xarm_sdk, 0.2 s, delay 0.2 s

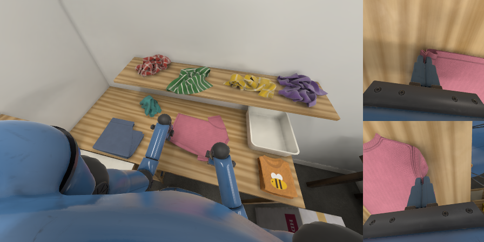R 373 -100 868, 14 0 -99, -99 9 -14, 5. L 466 207 820, 0 0 -100, 100 -9 0, 5. Base. Camera 100 17 1610, 56 14 -82, 24 -97 0
right.set_servo_cartesian([373.0, -99.9, 867.6, -171.7, 0.8, -95.4])
right.set_gripper_position(42)
left.set_servo_cartesian([466.4, 207.1, 820.2, -179.9, 0.2, 84.8])
left.set_gripper_position(42)
base.move(0.0, 0.0, 0.0)

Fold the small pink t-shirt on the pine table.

right.set_servo_cartesian([404.5, -103.7, 889.8, -170.4, 0.6, -95.4])
right.set_gripper_position(53)
left.set_servo_cartesian([475.9, 205.7, 829.3, -179.0, 0.0, 84.4])
left.set_gripper_position(36)
base.move(0.0, -0.1, 0.0)
